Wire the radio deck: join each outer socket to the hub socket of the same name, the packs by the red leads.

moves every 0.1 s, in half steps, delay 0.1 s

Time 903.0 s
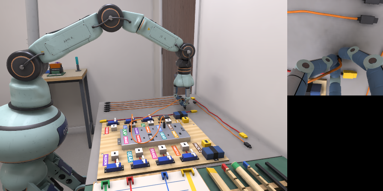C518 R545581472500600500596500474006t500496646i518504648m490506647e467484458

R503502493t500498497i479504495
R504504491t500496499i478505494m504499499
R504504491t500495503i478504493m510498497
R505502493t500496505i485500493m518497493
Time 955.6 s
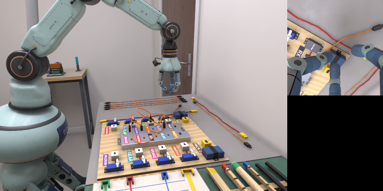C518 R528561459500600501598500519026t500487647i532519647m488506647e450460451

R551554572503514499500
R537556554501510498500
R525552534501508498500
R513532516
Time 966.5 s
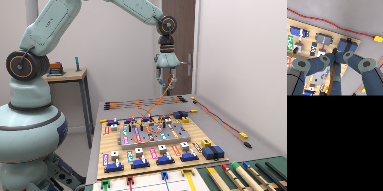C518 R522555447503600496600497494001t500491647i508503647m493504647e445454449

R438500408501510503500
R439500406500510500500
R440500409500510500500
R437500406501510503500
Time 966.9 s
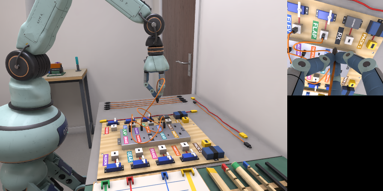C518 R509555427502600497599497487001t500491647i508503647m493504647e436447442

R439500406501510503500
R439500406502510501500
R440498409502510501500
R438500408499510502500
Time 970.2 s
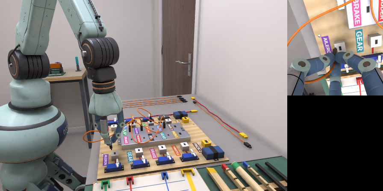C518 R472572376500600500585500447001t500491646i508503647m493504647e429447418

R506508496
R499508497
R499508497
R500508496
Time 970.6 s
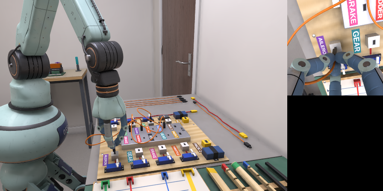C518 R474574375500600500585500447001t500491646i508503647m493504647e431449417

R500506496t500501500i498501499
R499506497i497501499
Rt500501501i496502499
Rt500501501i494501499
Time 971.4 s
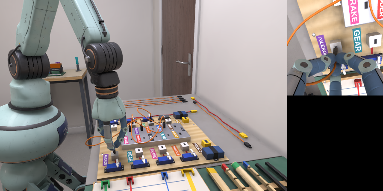C518 R474574375500600500585500447001t500493647i508505648m493505647e431449416

R502504505
R503504510
R503504510
R503506508500496500500
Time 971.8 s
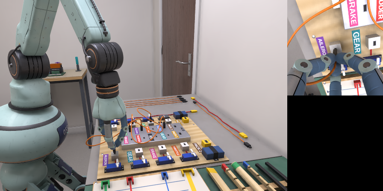C518 R474574376500600500585500447001t500493647i508505648m493505647e431449417

R502506505500480500500
R499508504500470500500t500498499i499498498m501498499
R497508501500494500500t500497498i498496497m501497498
R498510499500526500500t500496498i497495497m502496498
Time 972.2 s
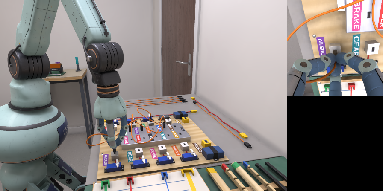C518 R474575377500600500591500458001t500492646i508505647m493504647e431449417

R501510498500542500500i496495497
R501510498502540501500t500500501m502499500
R500514500502512501500t500504502i495499499m502501501
R500516500500484500500
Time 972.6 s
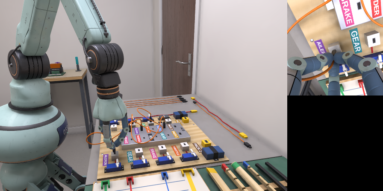C518 R474575376500600500578500437002t500489646i508502646m493502646e432449417

R502522501500478500500t500505501i498504501m500503501
R502528501500486500500t500505500i498503501m500503501
R502528501t500505500i497502501
R502522501500498500500i496500500m501500500
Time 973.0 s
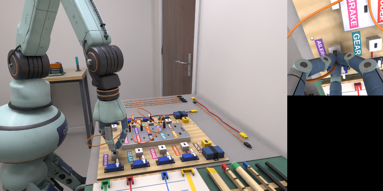C518 R474576376501600500585499447001t500494647i508507647m493506647e432450416

R502520501t500501500i496496499m500497500
R504516500t500498499i495493497m501494498
R504506501
R501494503
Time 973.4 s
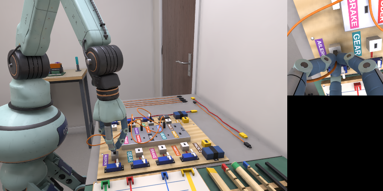C518 R474576376501600500585499447001t500493647i508505648m492505647e432450416

R501484503i499499499m501499500
R501476503i499498498
R499474502t500501500i500499499m501501500
R500480500i500500499
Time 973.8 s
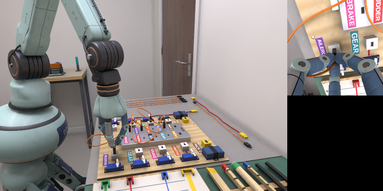C518 R474573376501600500585499447002t500491647i507504647m491504647e431449418

R500488500
R500494500
hold
hold
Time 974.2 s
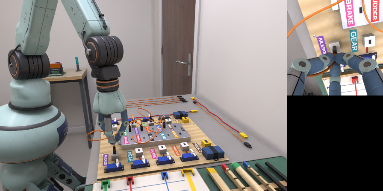C518 R474571376501600500585500447002t500491647i507504646m492505647e429447419

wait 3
R498500499
hold
hold
R500500500
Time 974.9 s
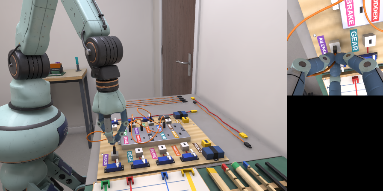C518 R474571376501600500585500447002t500491647i507504646m492505647e429447419

hold
Rt500487498i509505499m491505499
Rt500485500i510506500
Rt500479503i514508503m487507502
R500502500t500473503i517510504m484509503
Rt500474501i517510503m483510503
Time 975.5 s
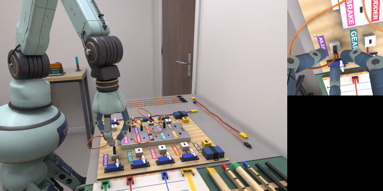C518 R474571376501600500585499447030t500473649i518511647m482510647e429447419

Rt500476498i516509501m484509501
Rt500480497i516509500m484509500
Ri516509499m484509499
Ri516509498m484509498
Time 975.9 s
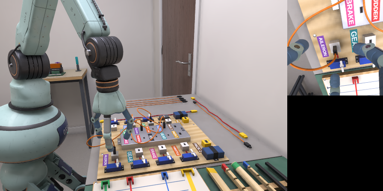C518 R474571376500600500585500447079t500443647i537522649m463521649e430447419

Ri514508498m486508498
Rt500499500i509505498m491506498
hold
hold
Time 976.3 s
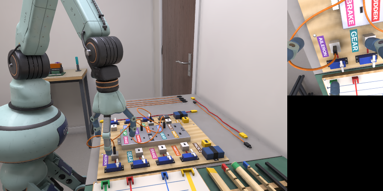C518 R474571376500600500585500447105t500439647i552530647m448530647e430447419

R500472500
R500442500
R500416500
R500400500
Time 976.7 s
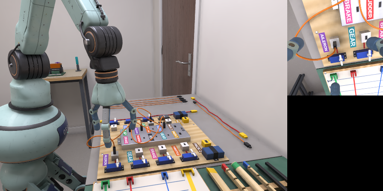C518 R474563376501600500585499447107t500439647i553531647m447531647e427445421

R503394499
R503396499
R501416498
R500444500
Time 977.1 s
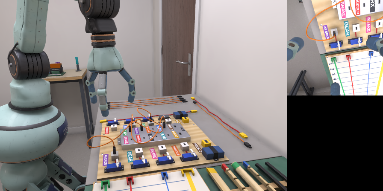C518 R474540376501600500585499447107t500439647i553531647m447531647e418439428

R500470500
hold
hold
hold
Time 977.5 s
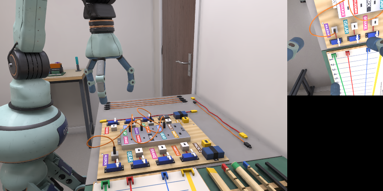C518 R474534376501600500585499447107t500439647i553531647m447531647e415438430

R519506529502502501500t500515500i490495500m510494500
R537510558502504501500
R550514580500506500500i490494500m510494500
R555514589500508500500t500504500i490494500m510494500
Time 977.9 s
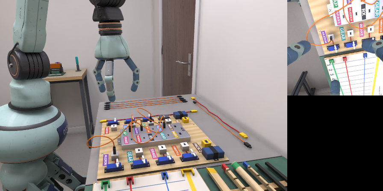C518 R479536384500600500584500445086t500451647i546527647m455526647e416438431

R558516592501508498500i490494500m510494500
R560516593501508498500t500503500i490494500m509494500
R557516594501508498500t500504500i496497500m504497500
R559516595501506498500t500505500i496498500m503498500
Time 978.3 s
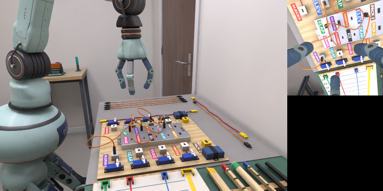C518 R492539405500600500580500440068t500455647i535520647m465520647e420439436

R556516591501506498500t500505500
R557516594503508499500t500505500
R559516595503508499500t500504499i495497499m505497499
R558520592501508498500t500510498i488493496m513493496
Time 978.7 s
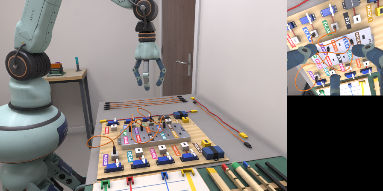C518 R504543425500600500577500436061t500461647i533519647m467519647e426441440

R558524590501506498500t500501500i501500500m500501500
R558528592503506497500m497502501
R557532590503508497500m493504502
R555532589501508498500
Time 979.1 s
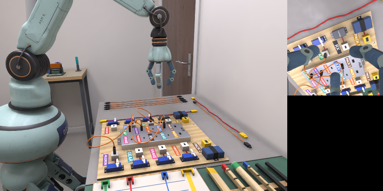C518 R516548446501600500573499432056t500463646i531518646m470518646e436447445

R556534591501506498500i501501500
R555534589501506498500
R555536589503508499500
R554536586503508499500
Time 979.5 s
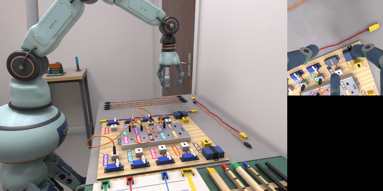C518 R528555465501600500569499428059t500462647i533519647m468519647e447457453

R556536587501506498500
R555538589501506498500
R551548583501508498500
R548556578501506498500
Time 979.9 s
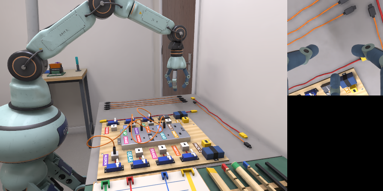C518 R539563485501600500565499424059t500462647i533519647m468519647e458471462

R539558559501504496500
R524552538
R510530517501502498500
R503510503
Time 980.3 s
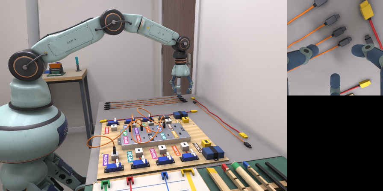C518 R546575496502600500563499422059t500462647i533519647m468519647e465487470

hold
hold
hold
hold
Rt500518501m511494502
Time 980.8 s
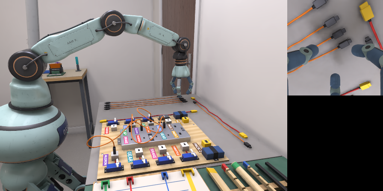C518 R546575496503600500563498422059t500462647i533519647m468519647e466488470

Rt500517502m510494502
Rt500518500m511493501
Rt500512499m514492499
Rm512493498
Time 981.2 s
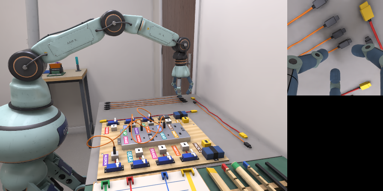C518 R546575496503600500563498422039t500481648i533519647m478513649e466488470

Rt500504499
hold
hold
hold
R503520499501498503500
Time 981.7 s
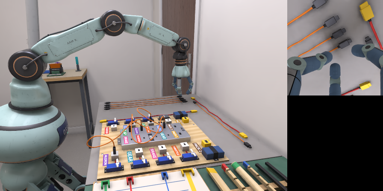C518 R546575496503600500563498422027t500486647i533519647m488507647e466488470

R505538498500498504500
R507540499499498504500
R504532500
R500526500
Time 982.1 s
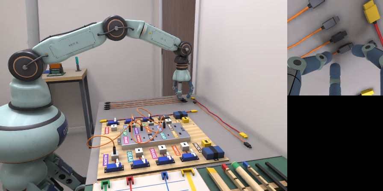C518 R547581496500600500564500423027t500486647i533519647m488507647e468494470

R500520500
R500512500
hold
hold
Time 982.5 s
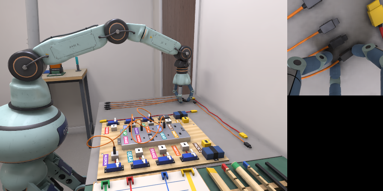C518 R547586496500600500564500423028t500486647i533519647m488507647e469496471

Rt500506500i499499500m506497500
Rm510494499
Ri498499500
Rm510494498
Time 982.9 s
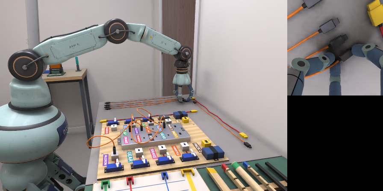C518 R547586496501600500564500423020t500491647i533519647m493504647e469496471

Ri498499500
Rm504497498
Ri498500500m500499497
Rm492504500
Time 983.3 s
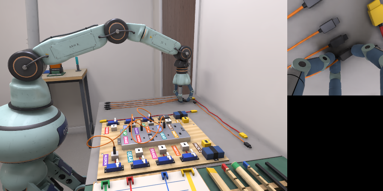C518 R547586496500600500564500423017t500491647i532518647m497502647e469496471

Ri499500500m496502499
hold
Ri501500500m500499500
Rt500502499
R500500500i502500500
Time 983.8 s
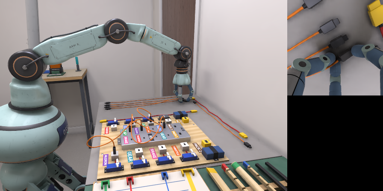C518 R547586496501600500564500423020t500492647i532519647m493505646e469496471

R498490499501502492500
R496478499502504479500t500501500i502499500
R494466500504506458500t500500499i501500500
R490468498505510444500t500499500i499500500
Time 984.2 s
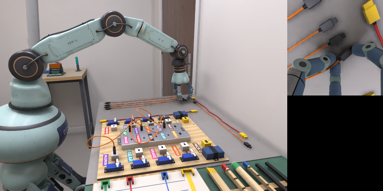C518 R547583496512599501562493422021t500492647i534518647m493505647e466489470

R487470499506508447500
R488478502507506455500
R492488503504504474500t500501500
R496496505502500490500
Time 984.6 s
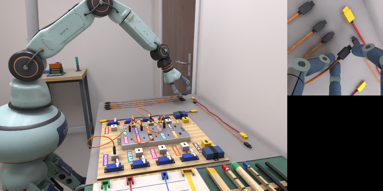C518 R546577495547588504551476417021t500491647i533519647m492504647e455469469

R501502503501500498500
hold
hold
hold
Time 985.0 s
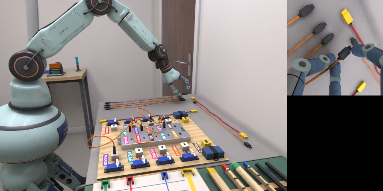C518 R546577496549587504550476417020t500492647i533519647m492504647e453468469

hold
Ri492495500
Ri491495503
Ri491495503
